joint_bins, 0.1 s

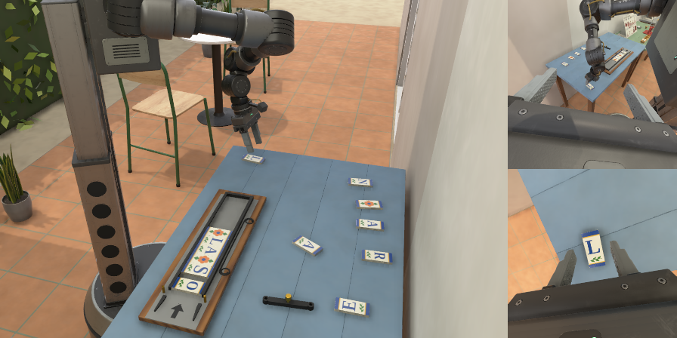R joints 81 2 -127 109 -73 -31 59, 410 -131 62, 24 -19 -95, -61 -79 0, 56. L joints 18 64 27 140 -64 41 -98, 340 258 495, 16 -93 -33, -98 -11 -17, 110. Torso joints 905. Camera 102 -1443 798, 19 83 -53, 97 -23 0

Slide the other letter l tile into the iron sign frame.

124 129 127 122 133 127 119 129 128 128 128 128 128 128 128 255 128
